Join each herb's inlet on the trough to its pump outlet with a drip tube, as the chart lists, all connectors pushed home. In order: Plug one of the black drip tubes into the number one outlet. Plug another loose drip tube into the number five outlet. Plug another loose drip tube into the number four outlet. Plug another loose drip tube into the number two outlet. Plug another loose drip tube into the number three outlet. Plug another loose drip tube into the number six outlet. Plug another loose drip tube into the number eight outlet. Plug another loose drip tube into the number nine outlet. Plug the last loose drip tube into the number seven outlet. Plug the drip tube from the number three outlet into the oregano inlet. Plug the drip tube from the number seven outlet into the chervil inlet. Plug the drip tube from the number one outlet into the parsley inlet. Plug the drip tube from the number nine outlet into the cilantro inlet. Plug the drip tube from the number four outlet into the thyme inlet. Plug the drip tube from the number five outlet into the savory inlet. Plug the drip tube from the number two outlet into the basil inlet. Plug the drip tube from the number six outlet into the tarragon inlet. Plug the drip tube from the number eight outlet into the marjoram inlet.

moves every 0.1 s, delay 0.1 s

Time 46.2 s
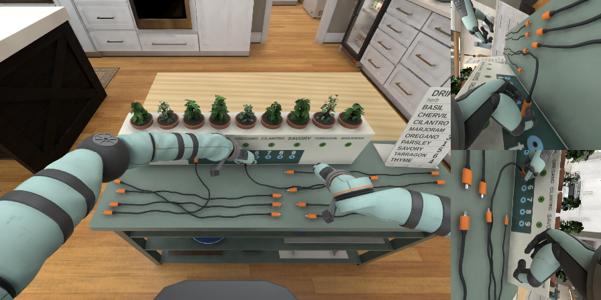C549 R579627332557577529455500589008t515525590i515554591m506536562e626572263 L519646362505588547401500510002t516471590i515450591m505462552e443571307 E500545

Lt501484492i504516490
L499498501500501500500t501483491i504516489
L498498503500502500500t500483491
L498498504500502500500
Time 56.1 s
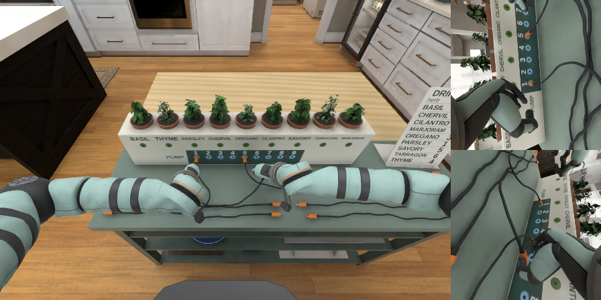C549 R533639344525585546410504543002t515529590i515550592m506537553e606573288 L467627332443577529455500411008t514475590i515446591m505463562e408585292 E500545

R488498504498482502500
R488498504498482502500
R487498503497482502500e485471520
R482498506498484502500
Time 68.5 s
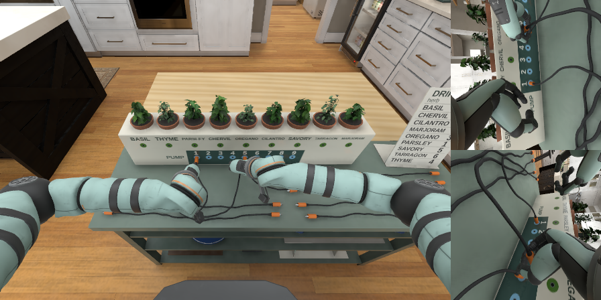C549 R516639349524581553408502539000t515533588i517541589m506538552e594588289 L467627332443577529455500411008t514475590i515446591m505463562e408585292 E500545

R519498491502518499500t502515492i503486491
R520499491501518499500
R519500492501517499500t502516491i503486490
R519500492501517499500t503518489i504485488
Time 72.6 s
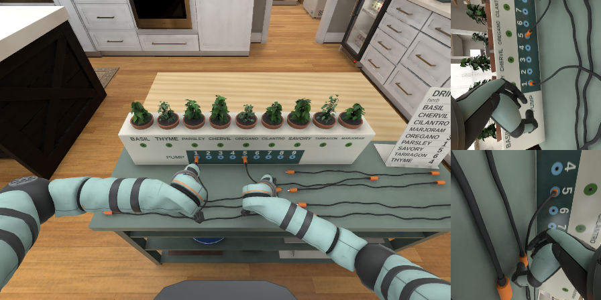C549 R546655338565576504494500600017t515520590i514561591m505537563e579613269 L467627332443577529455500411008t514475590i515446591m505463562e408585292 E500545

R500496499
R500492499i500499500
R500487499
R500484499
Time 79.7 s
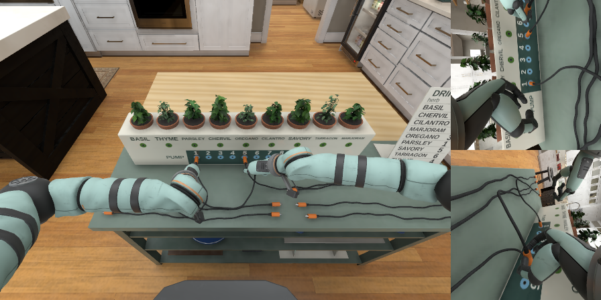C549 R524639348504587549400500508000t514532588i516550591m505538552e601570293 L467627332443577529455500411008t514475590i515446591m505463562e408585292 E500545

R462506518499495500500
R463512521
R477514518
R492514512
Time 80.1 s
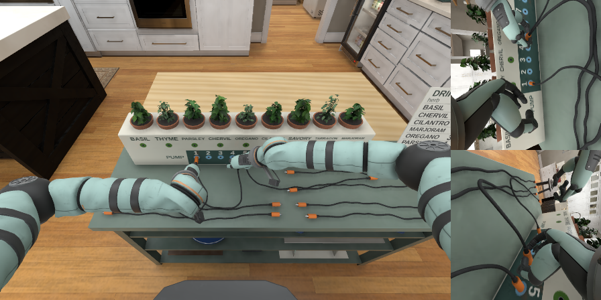C549 R509643356501588548400500501000t514532588i516550591m505538552e585570302 L467627332443577529455500411008t514475590i515446591m505463562e408585292 E500545

R499507505
R501501500t504514492
Rt505512494i502486492
Rt504508497i501490495
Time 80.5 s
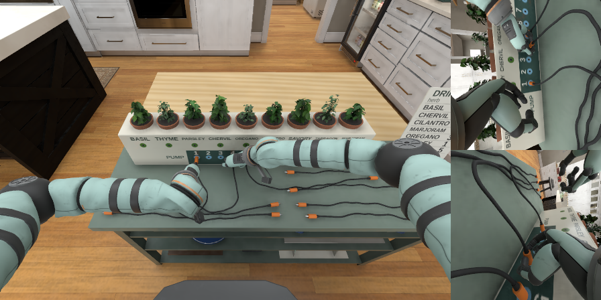C549 R508647359501588548400500502000t514532588i516550591m505538552e582570303 L467627332443577529455500411008t514475590i515446591m505463562e408585292 E500545

Rt503505499i501493497
hold
hold
R499497499
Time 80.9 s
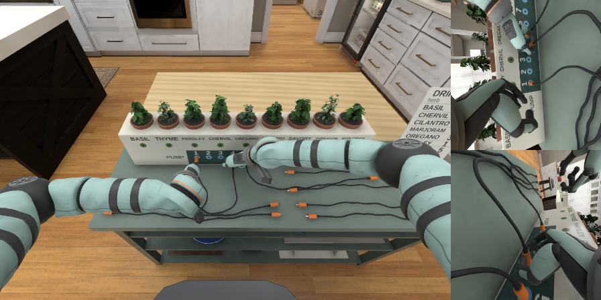C549 R508647359501588548400500502002t516530590i516550592m505538552e583570302 L467627332443577529455500411008t514475590i515446591m505463562e408585292 E500545

R497495500
R497495501t500507496
R499497503
R500498504
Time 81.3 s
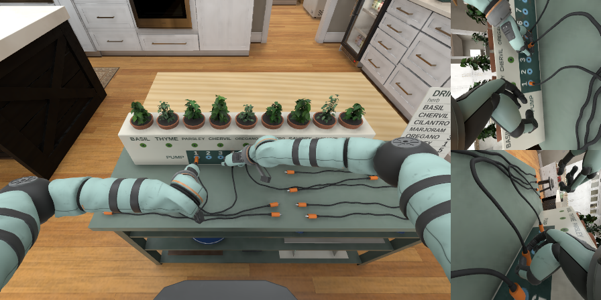C549 R507646360501588548400500502002t516530590i516550592m505538552e581569303 L467627332443577529455500411008t514475590i515446591m505463562e408585292 E500545

R500498503
R501499502503497500500
R502500501506492500500t501508497i501492496
R503500501506491500500t501510496i501490495
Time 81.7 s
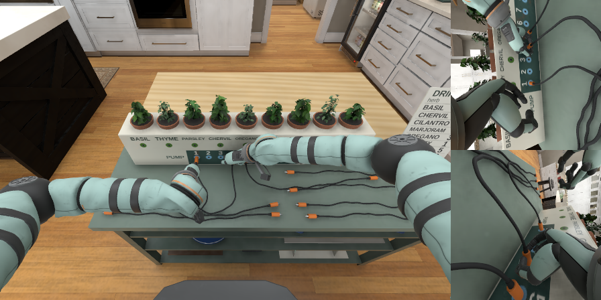C549 R507646362499586550400500498001t516530589i516550591m505538552e581569304 L467627332443577529455500411008t514475590i515446591m505463562e408585292 E500545

R502499501503492500500t501512495i501488494e500505498
R501498501501495500500t501513493i501487492e499504499
R500498501t502514492i503485491
Rt502516491i503484490
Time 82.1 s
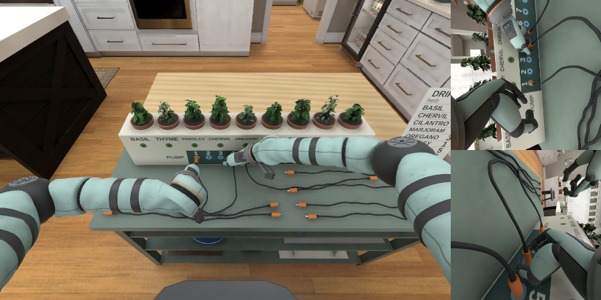C549 R508646362494584553401500488000t516532589i518550591m505538552e581570304 L467627332443577529455500411008t514475590i515446591m505463562e408585292 E500545

Rt500513493
Rt500512494i502489493
Rt501513493i503488492m500499502
R500497496
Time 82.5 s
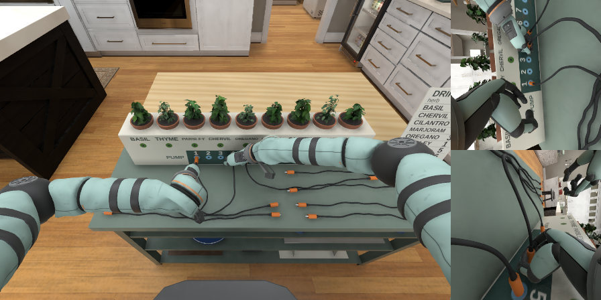C549 R508647362494584553401500488000t517536588i516545590m505539551e581570303 L467627332443577529455500411008t514475590i515446591m505463562e408585292 E500545

R499497492t501514492i503486491e500493502
R499497490t501514491e500490503
R500498490500499500500e499490503
R500498493t500511493i502489493e499494502
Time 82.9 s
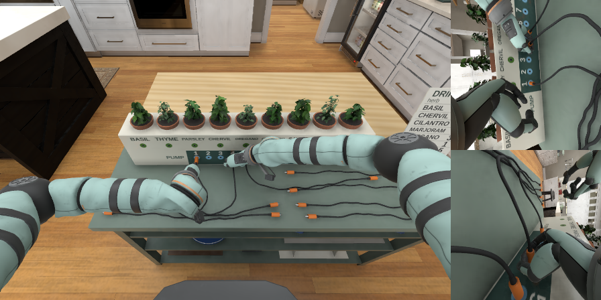C549 R508646360494584554401500488000t517536589i516544591m505538552e581566305 L467627332443577529455500411008t514475590i515446591m505463562e408585292 E500545

R500498495t500511494e500499501
Re500501500
R500498498
hold
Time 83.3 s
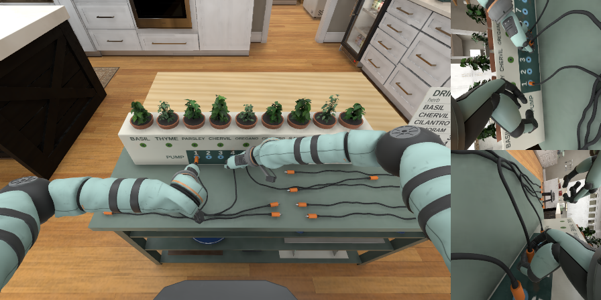C549 R508646359493584553401500488000t517536590i516544591m505538552e581564305 L467627332443577529455500411008t514475590i515446591m505463562e408585292 E500545

hold
hold
hold
R500498497
hold
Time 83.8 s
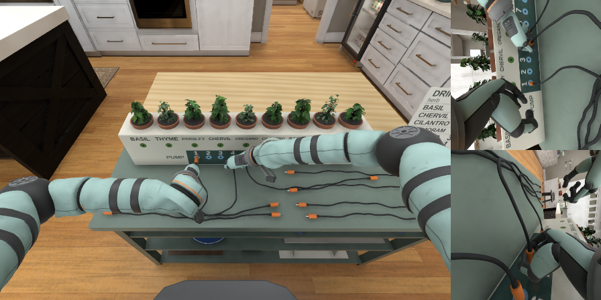C549 R508646359493584553401500487000t517536590i516544591m505538552e580564305 L467627332443577529455500411008t514475590i515446591m505463562e408585292 E500545

Rt500511493
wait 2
R500493492500502500500e505499499
R500488486500503500500e515506494
R500488482500506500500e524525484
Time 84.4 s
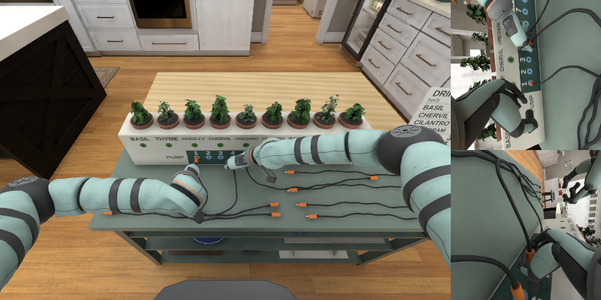C549 R508645357494584553401500489000t517536590i516544591m505538552e584565303 L467627332443577529455500411008t514475590i515446591m505463562e408585292 E500545

R505488483501512499500t500512493i502488492e526537477
R511488487502516499500t501514491i503487490e522536475
R515490489502518499500t501515490i503485489
R516493490502518499500t501516489i503484488
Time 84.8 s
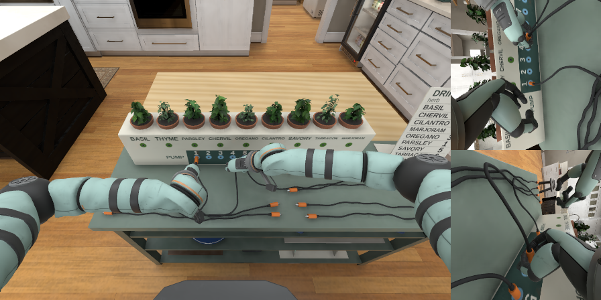C549 R511640351505584554400501508000t516536590i516544591m505538552e594580293 L467627332443577529455500411008t514475590i515446591m505463562e408585292 E500545

R517496491502518499500i504484488
R518498492502518499500
R519499492502518499500
R518499492502517499500
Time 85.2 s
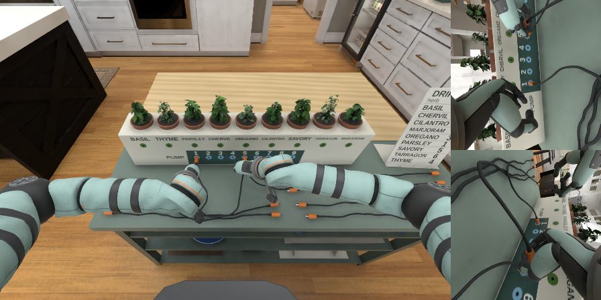C549 R520639348521582553406502535000t516536590i516544592m505538552e598588286 L467627332443577529455500411008t514475590i515446591m505463562e408585292 E500545

R518500492502517499500t502516488
R519500492502518499500
R519499493501518499500
R518500493501517498500
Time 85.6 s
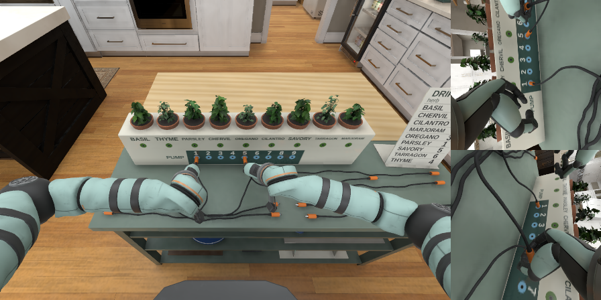C549 R529639345535581547419501559000t516536590i516544592m505538552e599595279 L467627332443577529455500411008t514475590i515446591m505463562e408585292 E500545

R518501492501517498500
R517502492501517498500
R517503493501517498500e494513491
R516506493502518499500e492513491
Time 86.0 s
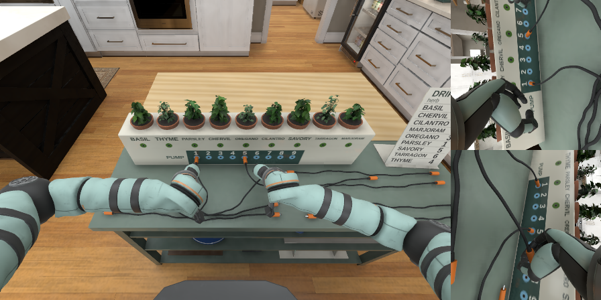C549 R538640342548579537437502578000t516537590i516544592m505538552e598601274 L467627332443577529455500411008t514475590i515446591m505463562e408585292 E500545

R515510493502518499500
R512513495501517498500
R509516496501517498500
R505518497501517499500
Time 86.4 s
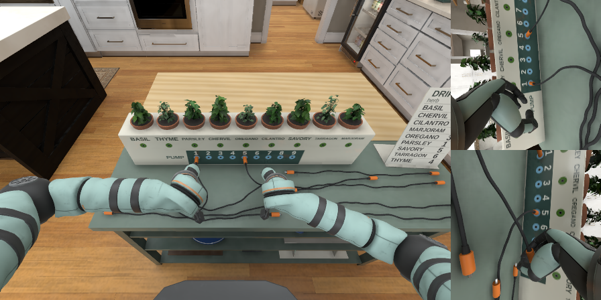C549 R545645340558578525460501592000t516537590i516544592m505538552e592608269 L467627332443577529455500411008t514475590i515446591m505463562e408585292 E500545

R502519498501517499500
R500518498501514499500
R499516498501508499500
R499511499500503499500
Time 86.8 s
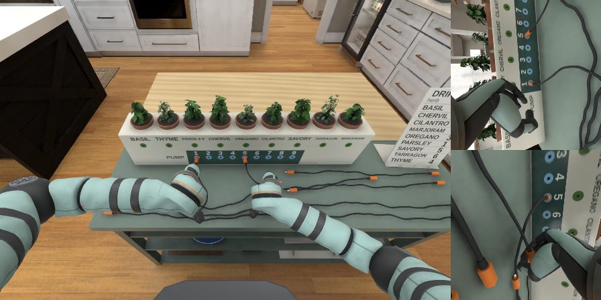C549 R547653339563577512483499598000t516537590i516544592m505538552e583613267 L467627332443577529455500411008t514475590i515446591m505463562e408585292 E500545

R499504499
hold
hold
Rt502516489
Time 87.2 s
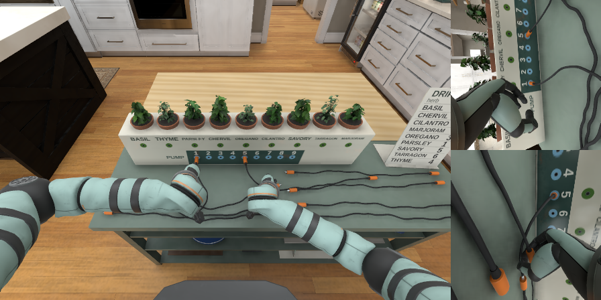C549 R547655339564576511484500599000t516537590i516544592m505538552e582613267 L467627332443577529455500411008t514475590i515446591m505463562e408585292 E500545

Rt500508495i502493493m500500502
Rt498491500i499509499m500499506
Rt496478501i498518500
Rt497475501i497522500m500499508
Rt499480501i498518499m500500507
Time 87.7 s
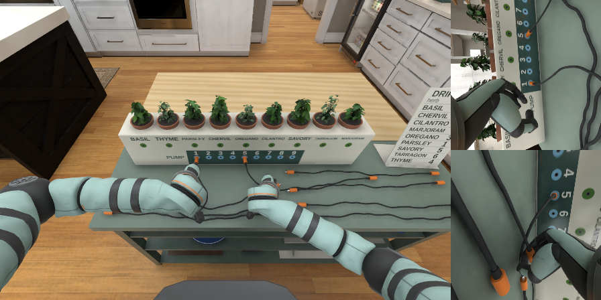C549 R547655339564577511484500599010t514524591i514556592m505537557e582613267 L467627332443577529455500411008t514475590i515446591m505463562e408585292 E500545

Rt500492499i499509499m500500505
Rt500498500i500502500m500500502
hold
Ri500498500
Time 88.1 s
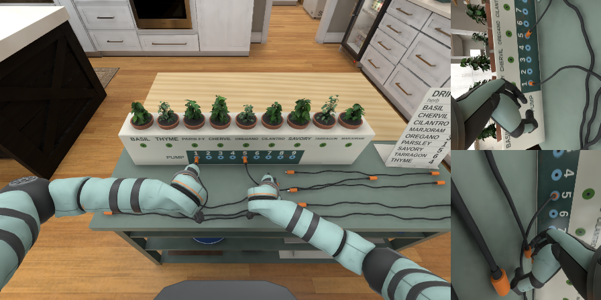C549 R547655339564576511484500599028t513512591i513568591m505537563e582613267 L467627332443577529455500411008t514475590i515446591m505463562e408585292 E500545

Ri500499500
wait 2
R500497499
R500494499
R500489499e502498503
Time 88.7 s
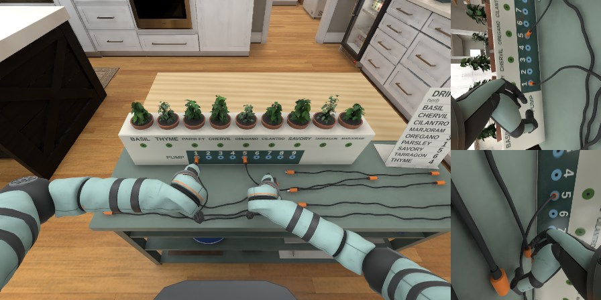C549 R547655339563577511484500599027t513512591i513567591m505537563e582613267 L467627332443577529455500411008t514475590i515446591m505463562e408585292 E500545

R500485499e503498503
R500484499e501499502
R500485499
R500490499
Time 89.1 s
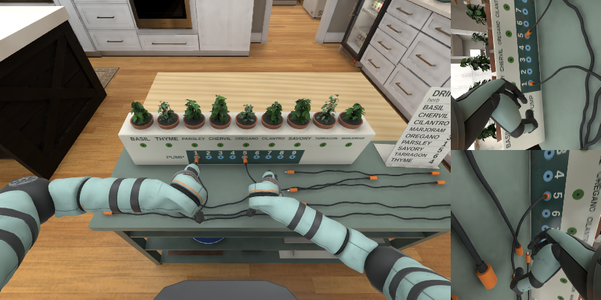C549 R547649338563577511484500599027t513512591i513567591m505537563e583613267 L467627332443577529455500411008t514475590i515446591m505463562e408585292 E500545

R500496499
hold
Rt500503500i500497500
Rt501509500i501492501
Rt501512500i501488501
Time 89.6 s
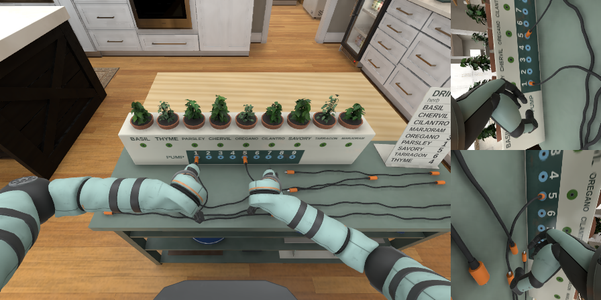C549 R547647338563577511484500599025t513513591i513565591m505537563e583613267 L467627332443577529455500411008t514475590i515446591m505463562e408585292 E500545

Ri501493500
Rt501506500i501494500
Rt500497499i501496498m500500499
Rt500494500i500498500
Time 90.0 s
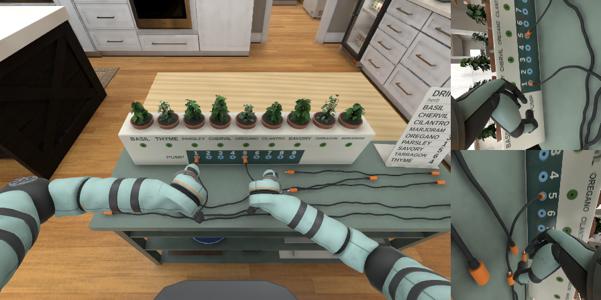C549 R547647338564577511484500599009t514524591i515556592m505537563e583613268 L467627332443577529455500411008t514475590i515446591m505463562e408585292 E500545

Rt500499500
hold
Rt500504500m500500501
Rt500504498i501495498m500500499
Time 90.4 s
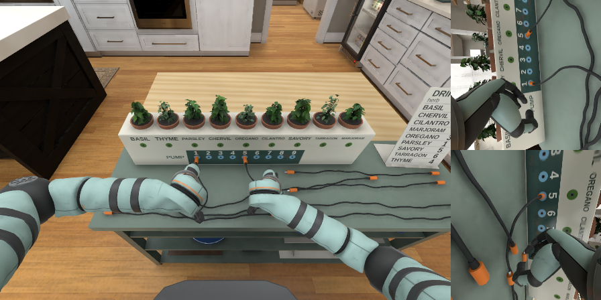C549 R547647338563577511484500599011t514522591i515554592m505537562e583613268 L467627332443577529455500411008t514475590i515446591m505463562e408585292 E500545

Rt501509496i502490495m500500497
Rt500501500i500501500m500500501
Rm500500502
Rm500500502
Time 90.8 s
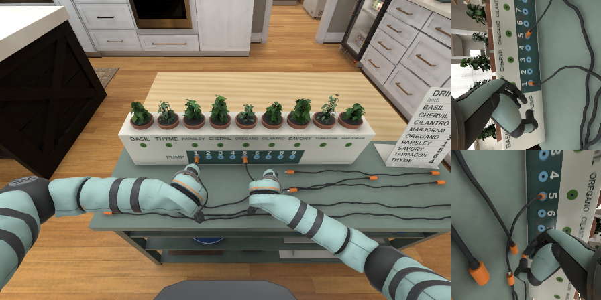C549 R547647338564577511484500599004t515527589i515550590m505536561e583613268 L467627332443577529455500411008t514475590i515446591m505463562e408585292 E500545

Rt500498501
hold
R500498500
R500499500
R500499500
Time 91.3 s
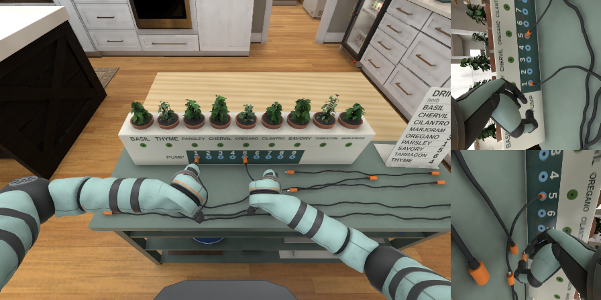C549 R547647339563577511484500599008t514524591i515554591m505536562e583613268 L467627332443577529455500411008t514475590i515446591m505463562e408585292 E500545

hold
hold
R500500501500496500500
R499502502500492500500
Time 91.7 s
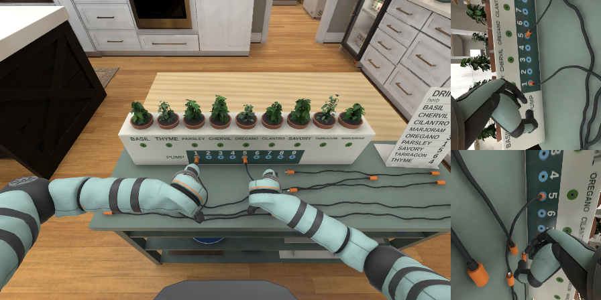C549 R547648339563576512481500598009t514524591i515554591m505536562e584612268 L467627332443577529455500411008t514475590i515446591m505463562e408585292 E500545

R499503503500489501500
R499504505500488501500
R499507505500489500500
R499509503500491500500
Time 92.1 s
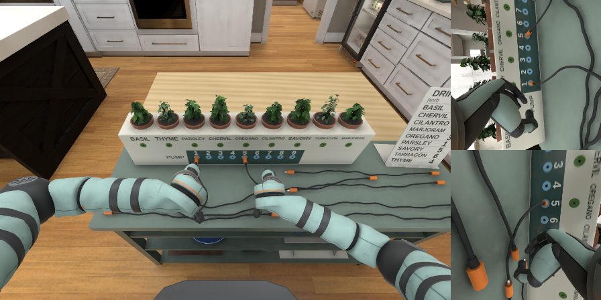C549 R546651342560576522465500594009t514524591i515554591m505536562e590608270 L467627332443577529455500411008t514475590i515446591m505463562e408585292 E500545

R499508501
R500506500
R500503498
R501500497
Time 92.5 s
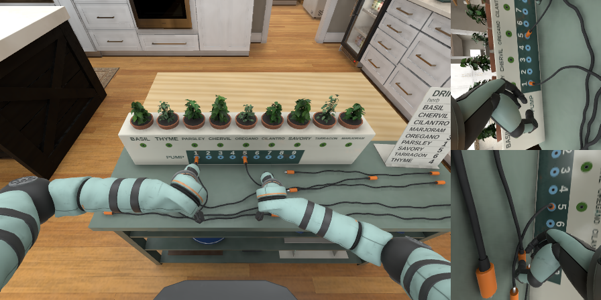C549 R546654342559577525462500592009t514524591i515554591m505536562e591608270 L467627332443577529455500411008t514475590i515446591m505463562e408585292 E500545

R502499494500502500500
R503498491500504500500e501502496
R504498489501504500500
R504499490500504500500
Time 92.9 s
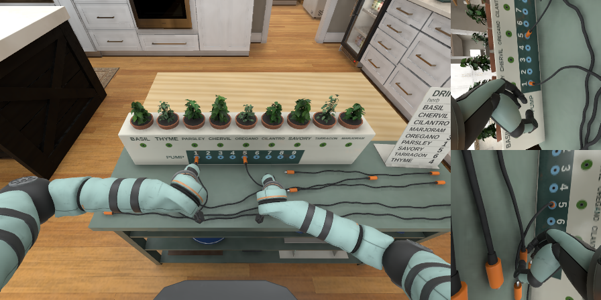C549 R547654339560577523465499594009t514524591i515555592m505536562e591609268 L467627332443577529455500411008t514475590i515446591m505463562e408585292 E500545

R503498494500503500500
R501498497
hold
Ri500499500
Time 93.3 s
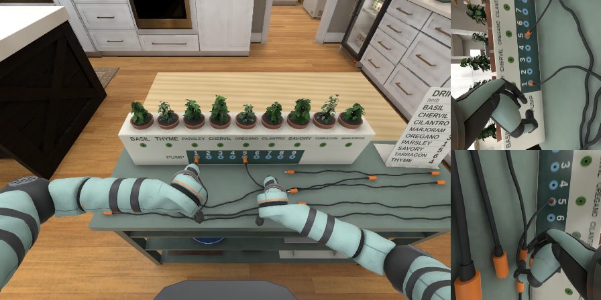C549 R548654337561577521468499595009t514524591i515555592m505536562e591609267 L467627332443577529455500411008t514475590i515446591m505463562e408585292 E500545

hold
hold
R499499500500503500500
R498499501500507500500
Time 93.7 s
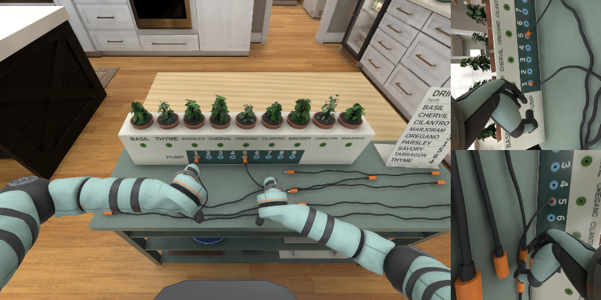C549 R547654338561577520470500595009t514524591i515554592m505536562e590610267 L467627332443577529455500411008t514475590i515446591m505463562e408585292 E500545

R497500502500511500500
R498501502500514500500
R499501501500511500500
R499500499500507500500
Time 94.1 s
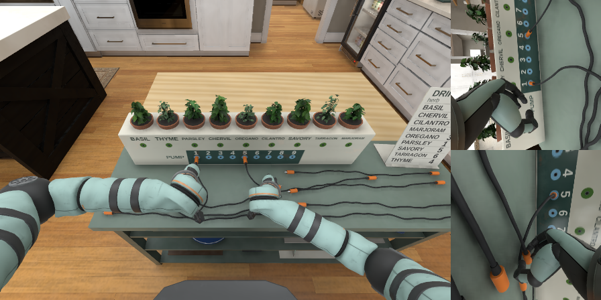C549 R547655338563577509487500599008t514524591i515554592m505536562e582614267 L467627332443577529455500411008t514475590i515446591m505463562e408585292 E500545

hold
hold
hold
Rt500505500i500495500
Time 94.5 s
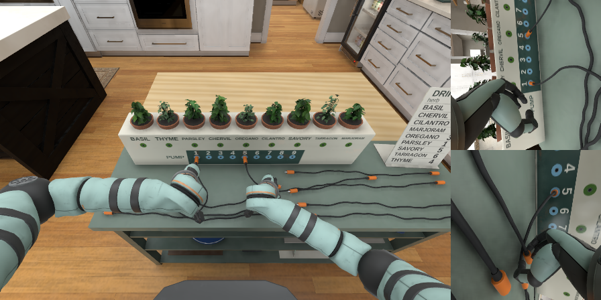C549 R547655338564577507489500599008t514524591i515554592m505536562e580614266 L467627332443577529455500411008t514475590i515446591m505463562e408585292 E500545

hold
Ri500495500
Rt501500500i500499500
Rt501503497i501494496m500500499
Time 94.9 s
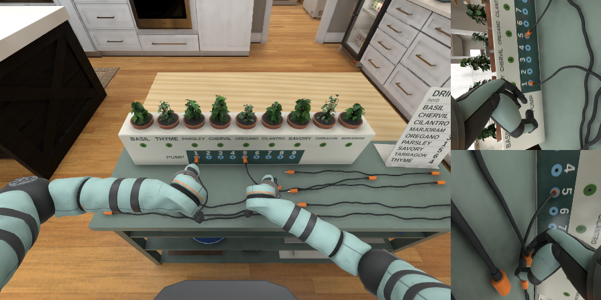C549 R547655338564577507489500599003t514528591i515550592m505536562e580614266 L467627332443577529455500411008t514475590i515446591m505463562e408585292 E500545

Rt502510493i503488492m500500497
Rt502516490i504484489
Ri503487492m500500497
Rt501516492i502487493m500500498
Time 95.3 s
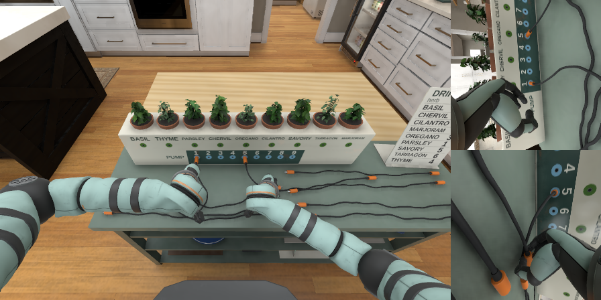C549 R547655338564577507489500599000t516530589i516545589m505537559e580614266 L467627332443577529455500411008t514475590i515446591m505463562e408585292 E500545

Ri503487493m500500498
Rt501516492m500500498
Rt502517490i503487491m500500498
Ri503486491m500500498
